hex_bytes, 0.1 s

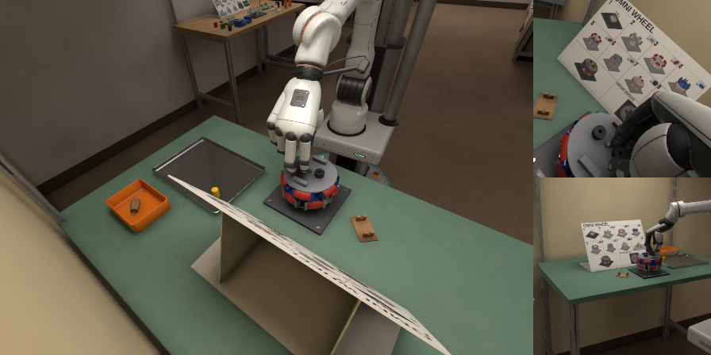R 68 435 489, 1 100 1, -39 1 -92, 12, tips 22 51 175, 34 84 177, 8 85 177, -14 58 83, -30 58 75. Camera 555, -4 71 71, 100 5 0

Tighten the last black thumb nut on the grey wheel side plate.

8058057FE800800942FFF8008008008008008008008008008008008007FD8067F3
